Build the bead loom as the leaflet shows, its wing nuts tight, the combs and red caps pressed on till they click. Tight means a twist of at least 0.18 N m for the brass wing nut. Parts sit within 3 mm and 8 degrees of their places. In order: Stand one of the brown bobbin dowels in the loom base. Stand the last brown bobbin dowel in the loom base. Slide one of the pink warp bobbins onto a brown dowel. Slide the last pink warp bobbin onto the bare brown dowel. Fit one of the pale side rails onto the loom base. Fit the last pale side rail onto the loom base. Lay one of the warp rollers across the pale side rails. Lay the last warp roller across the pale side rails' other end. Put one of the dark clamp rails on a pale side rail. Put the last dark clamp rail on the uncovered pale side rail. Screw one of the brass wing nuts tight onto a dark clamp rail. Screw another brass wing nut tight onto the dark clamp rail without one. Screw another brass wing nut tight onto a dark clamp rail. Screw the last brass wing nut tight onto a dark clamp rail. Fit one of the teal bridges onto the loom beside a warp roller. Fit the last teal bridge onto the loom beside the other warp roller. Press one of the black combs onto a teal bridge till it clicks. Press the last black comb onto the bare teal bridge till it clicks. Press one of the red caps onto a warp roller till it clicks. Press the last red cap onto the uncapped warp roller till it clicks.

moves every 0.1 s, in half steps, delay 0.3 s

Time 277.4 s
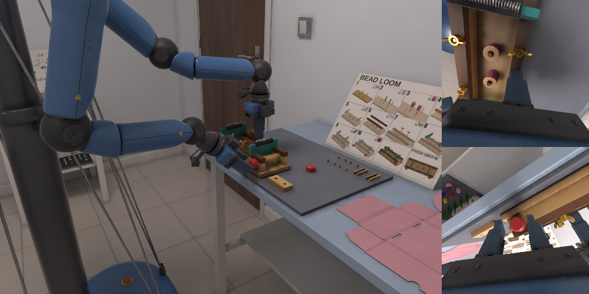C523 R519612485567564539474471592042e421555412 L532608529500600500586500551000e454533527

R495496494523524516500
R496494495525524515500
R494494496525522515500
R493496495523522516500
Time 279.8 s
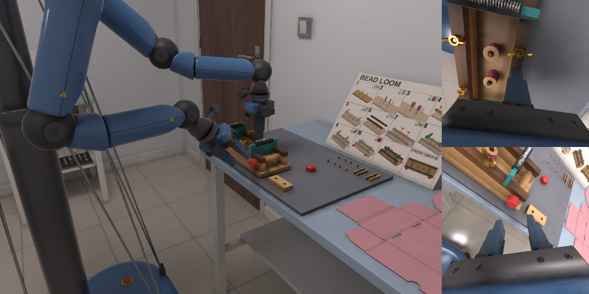C523 R514603476563572531578443474042e415552410 L532608529500600500586500551000e454533527

R516492488486486511500
R518490487486486507500
R517492485487486504500
R518492487488484503500
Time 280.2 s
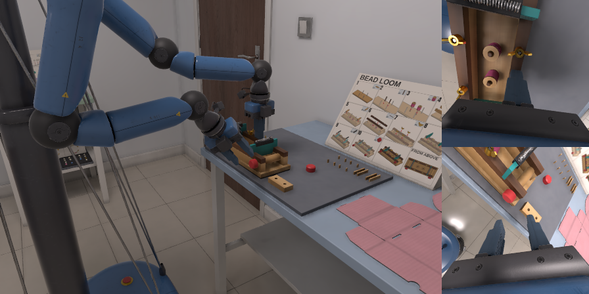C523 R516600473554579529583446490042e416554416 L532608529500600500586500551000e454533527

R518492487488484503500
R524488482491480509500
R533482475496474515500
R541478476497468508500
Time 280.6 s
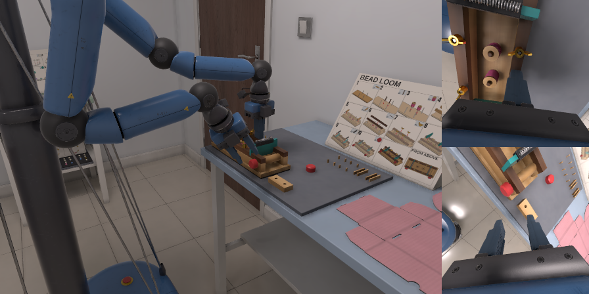C523 R519598469549583528585448506042e419555421 L532608529500600500586500551000e454533527

R551478482496468497500
R569478496506474488500
R587482509516480488500
R593490526518492505500
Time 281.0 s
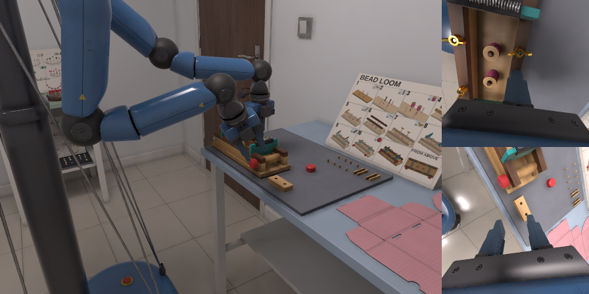C523 R525593464538586534584453526042e429558429 L532608529500600500586500551000e454533527

R594498543515504522500
R594502552514510529500
R593504555513512531500
R589502555513512531500
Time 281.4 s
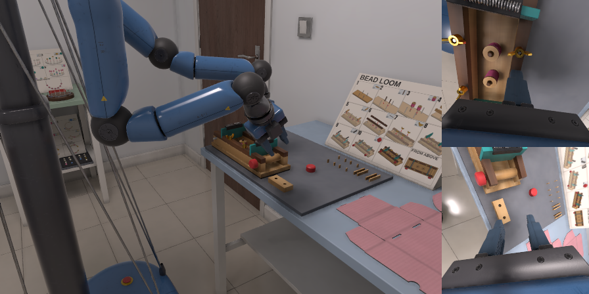C523 R540589466537581546579447530042e442560432 L532608529500600500586500551000e454533527

R583502557513512531500
R570502562513512531500
R554504565512512530500
R527510565510510526500
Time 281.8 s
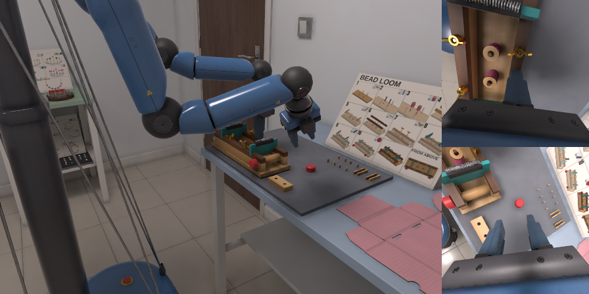C523 R562589479520582553593467517042e477554437 L532608529500600500586500551000e454533527

R506520559510510522500
R499544540508508516500
R501568520506506513500
R502588508505504511500
